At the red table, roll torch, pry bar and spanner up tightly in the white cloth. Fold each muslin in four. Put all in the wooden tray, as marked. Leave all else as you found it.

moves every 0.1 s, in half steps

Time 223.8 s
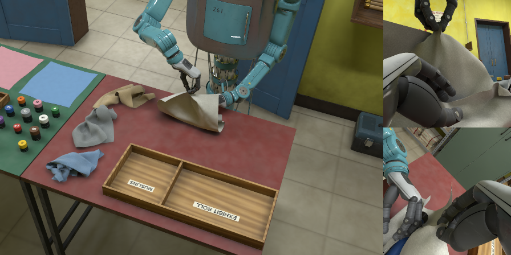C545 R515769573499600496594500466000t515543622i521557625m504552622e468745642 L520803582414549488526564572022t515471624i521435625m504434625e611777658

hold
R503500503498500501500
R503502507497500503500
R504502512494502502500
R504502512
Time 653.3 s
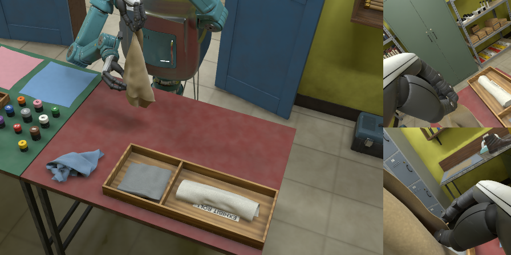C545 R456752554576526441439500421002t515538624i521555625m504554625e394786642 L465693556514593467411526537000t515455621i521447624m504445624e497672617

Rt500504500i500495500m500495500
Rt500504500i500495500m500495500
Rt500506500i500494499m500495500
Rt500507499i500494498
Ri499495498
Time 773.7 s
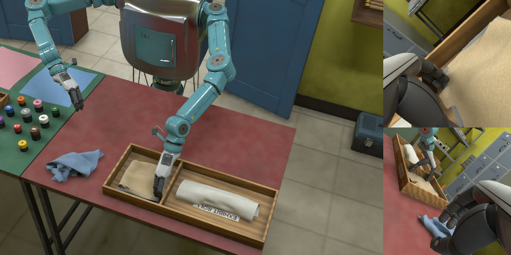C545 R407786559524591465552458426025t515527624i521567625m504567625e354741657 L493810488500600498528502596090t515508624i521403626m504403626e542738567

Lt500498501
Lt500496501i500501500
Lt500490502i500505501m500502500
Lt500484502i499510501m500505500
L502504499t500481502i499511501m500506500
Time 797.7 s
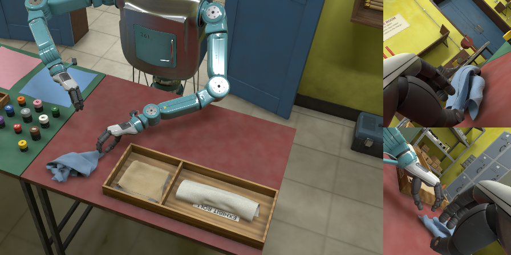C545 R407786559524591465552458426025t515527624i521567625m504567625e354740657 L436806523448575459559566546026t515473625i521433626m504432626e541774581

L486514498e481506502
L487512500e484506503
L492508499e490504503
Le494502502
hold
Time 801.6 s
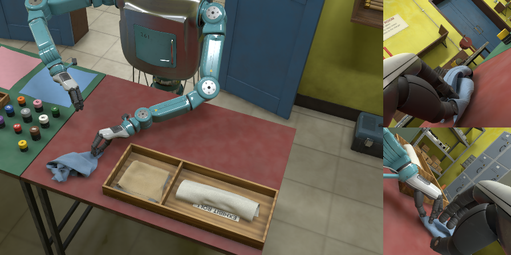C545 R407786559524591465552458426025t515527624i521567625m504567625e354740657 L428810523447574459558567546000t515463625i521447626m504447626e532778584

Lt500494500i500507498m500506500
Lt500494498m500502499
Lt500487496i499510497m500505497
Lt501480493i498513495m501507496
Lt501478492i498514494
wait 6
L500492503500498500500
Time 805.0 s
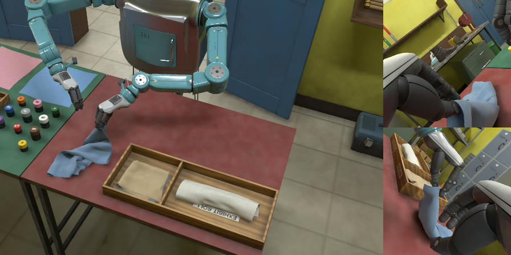C545 R407784559524591466550458424026t515527624i521567625m504567625e354740658 L433784533462588472558546567000t516463626i523449626m505450626e539752570

R501464504511516488500 L502470496510494502500
R499460506516522485500t500499500i500501500m500501500 L502464496514494504500
R498456504517524483500 L503460495515494506500
R498454504516526482500t500499500i500501500m500501500 L505460496514494504500t501478492
R499452506516526482500 L503460497514494504500
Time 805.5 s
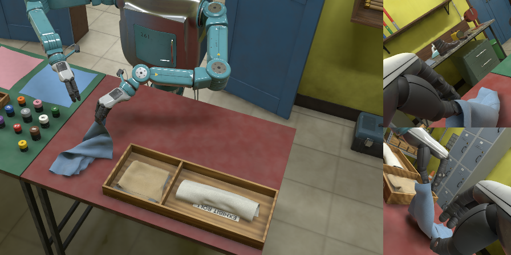C545 R407773561531591473527464411028t515525624i521568625m504569625e353733659 L434775532460589480552540575000t516463626i523449626m505450626e539747569

R499452506517524483500t501499500i500501500m500501500 L503460497514492504500e499472493
R499452506517524483500 L503458495514492504500
R499452506516524482500t500498500i500501500m500501500e500474503 L503460495514492504500
R499452506516524482500t500499500 L503458495515494506500
R503454503515524483500t500499500m500501500 L505458496515494506500
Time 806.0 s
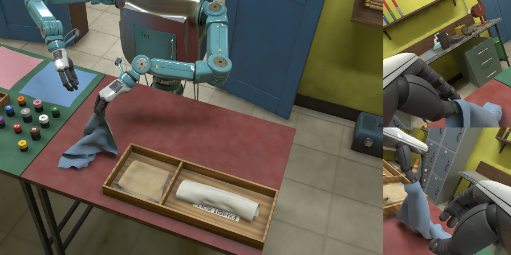C545 R408760563540589479501476403031t515524624i521570625m504570625e352727660 L435764531457589489545532583000t516463626i523449626m505450626e539741567

R507458499511524481500 L505460496512492506500
R510458497504526479500t500499500i500501500m500501500 L503460497511490507500
R512460496501526479500 L503460500511488507500
R515460496501526479500t500499500 L504462499513488507500
R516460495501526479500 L504462499512490508500
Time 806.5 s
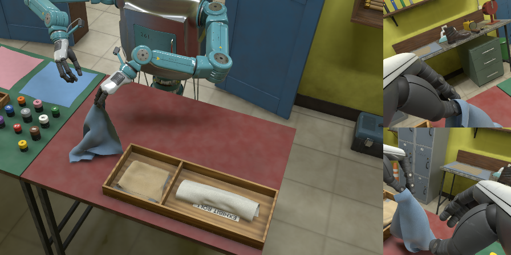C545 R411749561551581471475482405033t515523624i522571625m504571625e353724660 L435754531452587495535525590000t516463626i523449626m505450626e538737567

R515460493501526479500t500499500i500501500m500501500 L504460499511490507500
R515460493500526477500 L504460499511490507500
R515460496500526477500t500499500e504486489 L504460499511490507500e499476498
R516462495501526479500t500499500e506482488 L506462498511488507500
R516462495501526479500t500499500i500501500m500501500 L506462498513488507500
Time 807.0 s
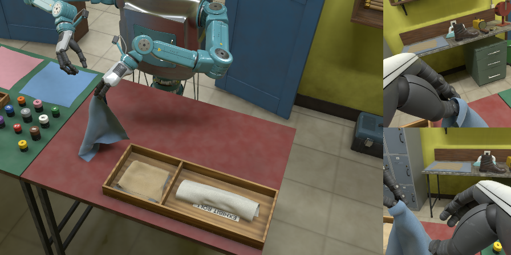C545 R415738559557571458450490414035t515522624i522571625m504572625e354721657 L437743531446584498524517595000t515463626i523449626m505449626e537732566

R516462495501528479500 L504462499513490507500
R515466496501526479500 L504464499511490507500
R512470496501520482500 L504470499508492507500
R509474495500514487500 L503476500507494505500
R506484498501508494500 L500486500
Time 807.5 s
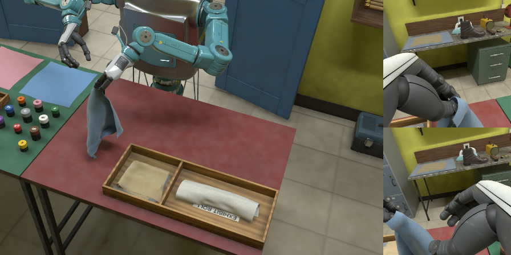C545 R419730558559562448434500425036t515522624i522572625m504573626e356719652 L437735531442581502517510598000t515463626i523449626m505449626e536728566

hold
L500500500
hold
hold
hold
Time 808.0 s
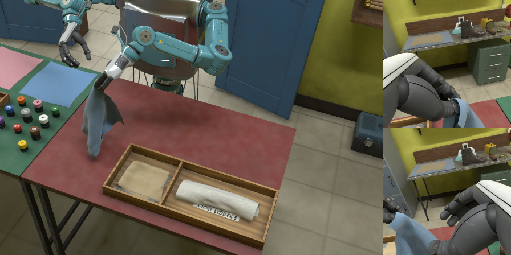C545 R419730558559562448434500425036t515522624i522572625m504573626e356718652 L437735531442581502517510598000t515463626i523449626m505449626e536728567

hold
hold
hold
hold
hold
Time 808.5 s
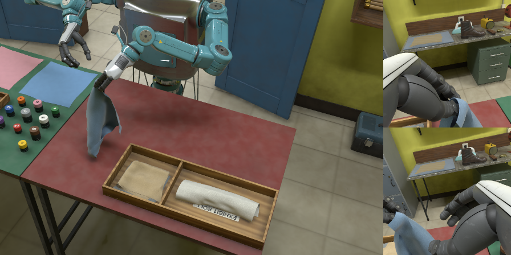C545 R419730558559562448434500425036t515522624i522572625m504573626e356718652 L437735531442581502517510598000t515463626i523449626m505449626e536728567

hold
hold
hold
hold
hold
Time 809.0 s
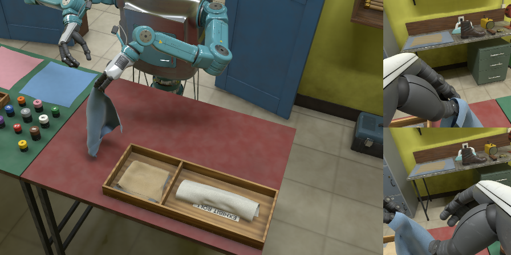C545 R419730558559562448434500425036t515522624i522572625m504573626e356718652 L437735531442581502517510598000t515463626i523449626m505449626e536728567

hold
hold
hold
hold
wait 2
R502500499497502500500 L500498500500494500500
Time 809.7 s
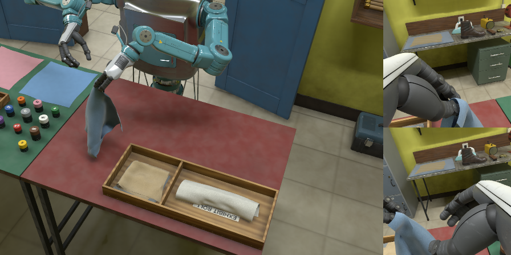C545 R419730558559562448434500425036t515522624i522572625m504573626e356718652 L437735531442581502517510598000t515463626i523449626m505449626e536728567

R503498497494502499500i500499500m500499500 L500498500500488500500
R506498498490500500500 L498496501500482500500
R507498497487500503500 L498496501500478500500
R507498497487502503500 L500496503500476500500
R507498497487502503500t500501500m500499500 L500496503500474500500
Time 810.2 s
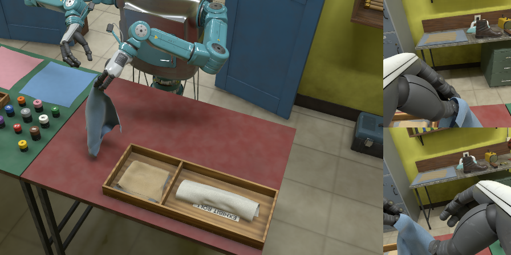C545 R420729557557558442433492426035t515522624i522571625m504572625e356720651 L437734531442581492501510599000t515463626i523449626m505450626e533726567

R507496497486502501500 L497496503500474500500
R507496497486502501500 L497496503500474500500
R507498497486502501500t500501500i500499500 L498496501500476500500
R507498497486502501500 L498496501499476498500e474480506
R506498495487502503500t500504499i499497499m500498499 L498496501500474497500
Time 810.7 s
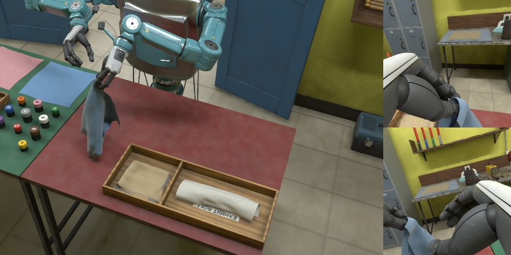C545 R422728556556550434432482429033t515523624i522571625m504571625e357723650 L437733531446581479478510597000t516463626i523449626m505450626e526723568

R505496493487502503500t500501500i500499500m500499500 L498494504500474500500
R505498491487502503500t500503500i500498500m500499500e502504493 L498496504500474500500
R506498488485502504500t500500501m500499500e506508488 L497496503500476500500
R504496486485504504500t500502500e506510488 L497496503500476500500
R502496486485504504500t500500501 L497496503500476500500
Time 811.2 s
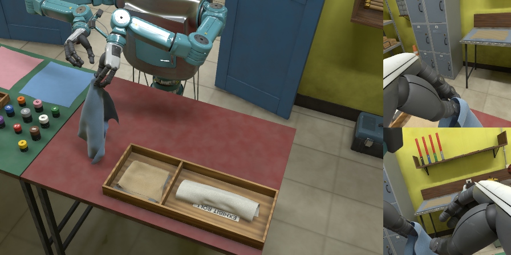C545 R423727553552544427431471434029t515525625i521568625m504569625e358726647 L437732531452581467456510589000t516463626i523450626m505450626e517720570

R502496486485504504500t500500499m500499500 L498494501500474500500e467476514
R502498486485504504500t500501500m500501500 L498496501499474498500e469470515
R500496484485504504500t500501500m500499500 L496496501499476498500e468466518
R502496486485504504500i500499500 L497494503500476500500e469468519
R503498487487504506500t500503499i500498500 L500496503500474500500e471470521
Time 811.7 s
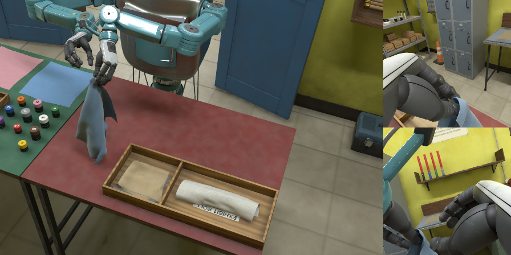C545 R423725549548535420430460441027t515526625i521568625m504568625e360729644 L436730531461581457437510577000t516463626i523450626m505450626e509713574

R502498486487502506500t500501500i500499500m500499500 L498498501500476500500e466472522
R500498487488502504500m500499500 L497496500500480500500
R501498492491502502500t500499500 L498496501500486500500e479486515
R502500496496502501500 L498498501
L500498500500498500500
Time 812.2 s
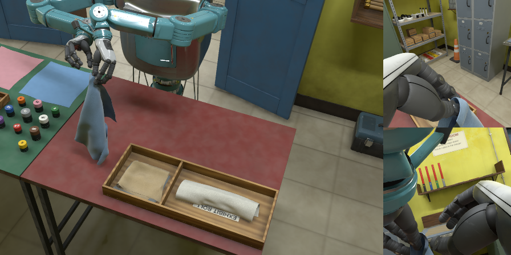C545 R424725546545530416431452446025t515527624i521567625m504567625e361732642 L436730531468581451426510566000t516463626i523450626m505450626e503708578

R500500500
hold
hold
hold
hold
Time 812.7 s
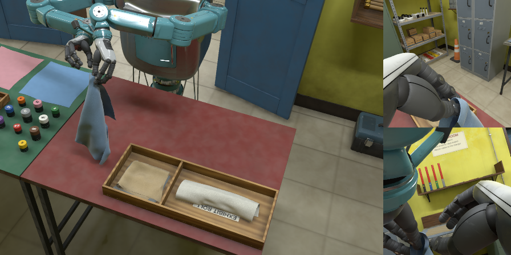C545 R424725546545529416430452446025t515527624i521567625m504567625e361732642 L436730531468581451426510566000t516463626i523450626m505450626e503708578

hold
hold
hold
hold
hold
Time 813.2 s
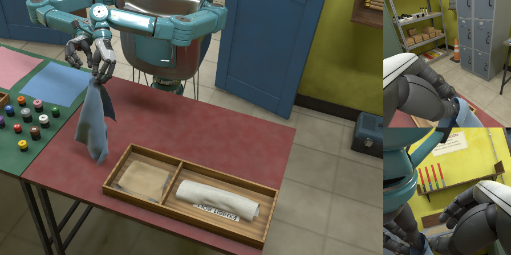C545 R424725546545529416430452446025t515527624i521567625m504567625e361732642 L436730531468581451426510566000t516463626i523450626m505450626e503708578

hold
hold
hold
hold
hold
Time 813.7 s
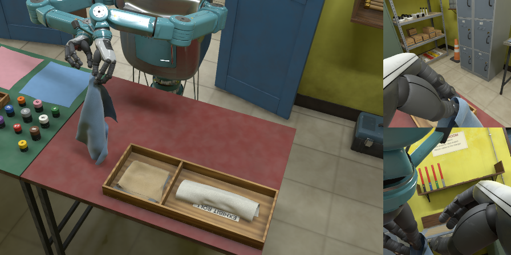C545 R424725546545530416430452446025t515527624i521567625m504567625e361732642 L436730531468581451426510566000t516463626i523450626m505450626e503708578

hold
hold
hold
hold
hold
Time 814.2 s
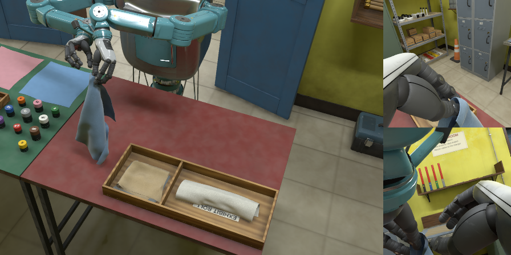C545 R424725546545530416430452446025t515527624i521567625m504567625e361732642 L436730531468581451426510566000t516463626i523450626m505450626e503708578

hold
hold
hold
hold
hold
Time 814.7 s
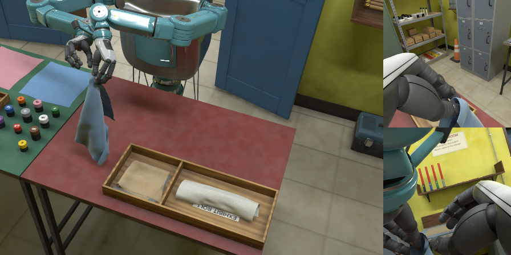C545 R424725546545530416430452446025t515527624i521567625m504567625e361732642 L436730531468581451426510566000t516463626i523450626m505450626e503708578

hold
hold
hold
hold
hold
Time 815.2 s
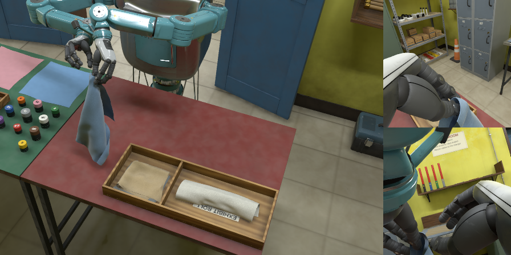C545 R424725546545530416430452446025t515527624i521567625m504567625e361732642 L436730531468581451426510566000t516463626i523450626m505450626e503708578

hold
hold
hold
hold
hold
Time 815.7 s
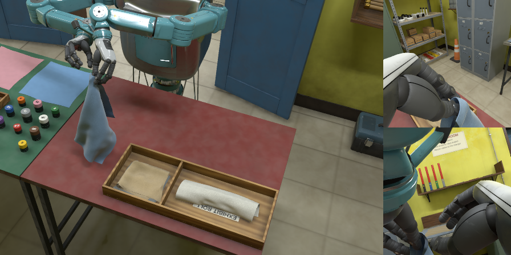C545 R424725546545529416430452446025t515527624i521567625m504567625e361732642 L436730531468581451426510566000t516463626i523450626m505450626e503708578

hold
hold
hold
hold
hold
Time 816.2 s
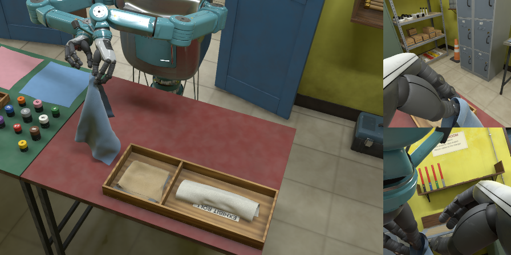C545 R424725546545530416430452446025t515527624i521567625m504567625e361732642 L436730531468581451426510566000t516463626i523450626m505450626e503708578

hold
hold
hold
hold
hold
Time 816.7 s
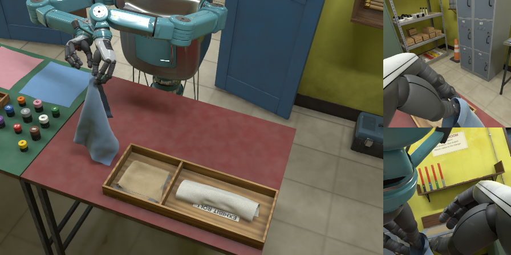C545 R424725546545530416430452446025t515527624i521567625m504567625e361732642 L436730531468581451426510566000t516463626i523450626m505450626e503708578

hold
hold
hold
hold
hold
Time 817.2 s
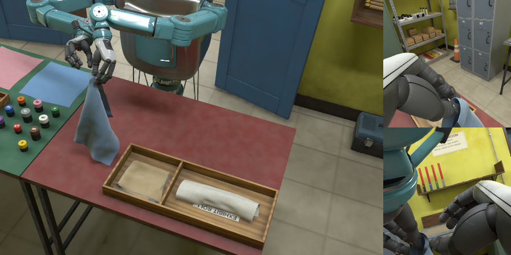C545 R424725546545530416430452446025t515527624i521567625m504567625e361732642 L436730531468581451426510566000t516463626i523450626m505450626e503708578

hold
hold
hold
hold
hold
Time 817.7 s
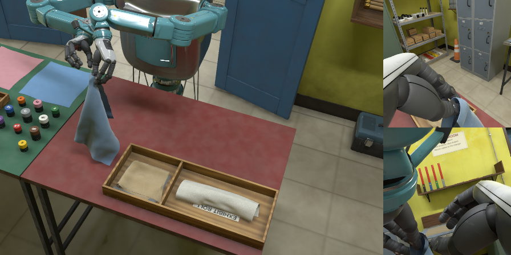C545 R424725546545530416430452446025t515527624i521567625m504567625e361732642 L436730531468581451426510566000t516463626i523450626m505450626e503708578

hold
hold
hold
hold
hold
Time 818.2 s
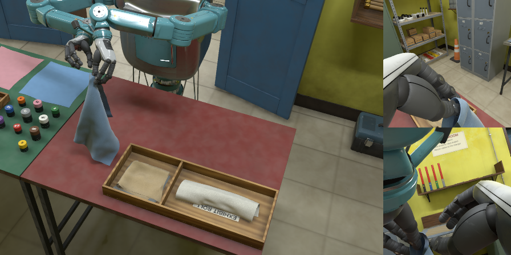C545 R424725546545529416430452446025t515527624i521567625m504567625e361732642 L436730531468581451426510566000t516463626i523450626m505450626e503708578

hold
hold
R503502495
R507502489
R510504484t500503500i500498500m500499500
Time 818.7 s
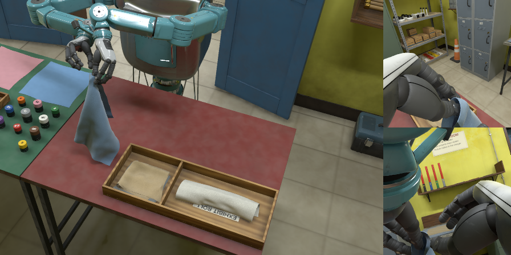C545 R424725544545530416430452446025t515527624i521567625m504567625e362733641 L436730531468581451426510566000t516463626i523450626m505450626e503708578

R511506481t500501500i500499500
R511506481t500503500i500498500
R511504481t500499500m500499500
R510504484t500503500i500498500
R507504487t500499500i500501500m500501500
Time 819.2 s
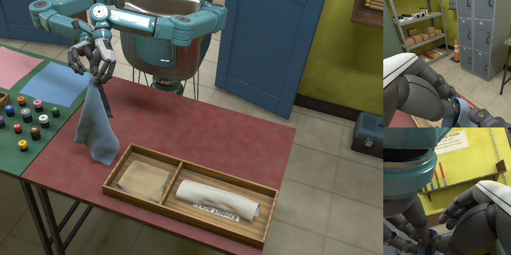C545 R427726540545530416431452446020t515530624i521564625m504566625e365734636 L436730531468581451426510566000t516463626i523450626m505450626e503708578

R506504488i500501500m500499500
R504504489i500501500
R504504492
R505502493i500499500
hold
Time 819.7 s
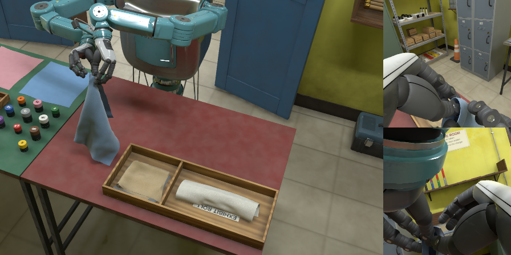C545 R429727537545530416431452446022t515528624i521565625m504565625e367735634 L436730531468581451426510566000t516463626i523450626m505450626e503708578

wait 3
Rt500505499i500497499m500499500
R500502500t500501500i500498500
Rt500503500
Rt501507498i500496499m500498499
Rt500499500i499500500m500500501
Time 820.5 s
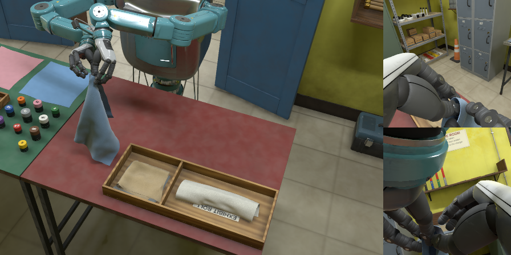C545 R428727537545529416430452446016t516532624i521562625m504564625e367735634 L436730531468581451426510566000t516463626i523450626m505450626e503708578

Rt500503499i500497499m500498500
Rt499497502i500501501m500499501
Rt500500501
Rt500506499i500497499m500498499
Rt500501500i500499500m500499500
Rt500506498i500496499m500497499
Rt500499501i500501501m500499500
R501502502t499500500
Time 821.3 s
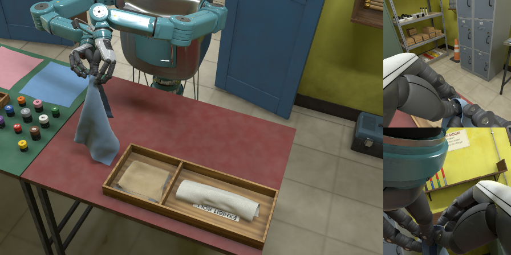C545 R428727537545529416430452446008t515536624i521559625m504560625e367735634 L436730531468581451426510566000t516463626i523450626m505450626e503708578

Rt500505499i500497499m500498499e498496501
Rt500499500i500499500m500501500
Rt501504499i500496499m500499500
Rt501507498i500495499m500498500
Rt501511496i499493497m500496499
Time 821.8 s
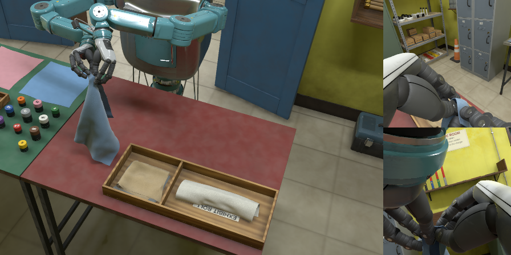C545 R429728537545530416431452446000t516541622i521555624m504558624e367734634 L436730531468581451426510566000t516463626i523450626m505450626e503708578

R500500500t501510497i499494498m500496499
Rt501509497
R501502502i500494498
Ri500493498m500497499
Rt501509497
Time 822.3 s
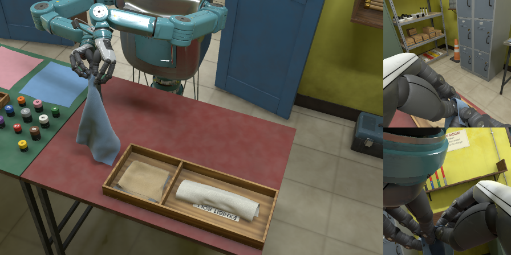C545 R429728538545529416430452446000t516543622i521555624m504556624e367734634 L436730531468581451426510566000t516463626i523450626m505450626e503708578

hold
R500500500500498500500i500492497m500497499
Rt501510496
hold
Ri499492497
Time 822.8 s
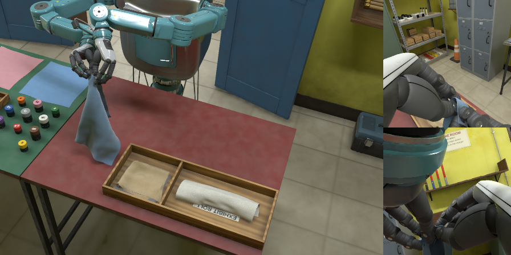C545 R429728538546529416431452446000t516543623i522555625m504556624e367734634 L436730531468581451426510566000t516463626i523450626m505450626e503708578

Rm501497499
hold
hold
Rm500497499
hold
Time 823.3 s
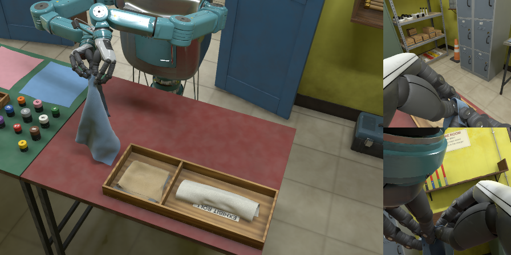C545 R429728538546529416431452446000t516543623i521555625m504555624e367734634 L436730531468581451426510566000t516463626i523450626m505450626e503708578

hold
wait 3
Lt501480493i497512495m500505497
Lt500487495i498505497m500501498e501494502
Lt500495498i499497500m500496499
R500500500 L500500497t500498499i499494500m500495500
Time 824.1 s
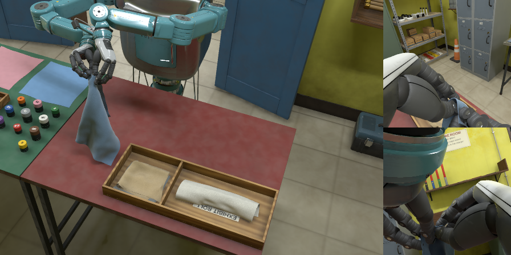C545 R429728538546529416431452446000t516543623i521555625m504555624e367735634 L436730531468581451426510566000t515463625i522448626m504448625e503707579

Lm500496500
Li499497499m499497500
Lt500502500i500498500m500497500e500490503
Lm500498500
hold
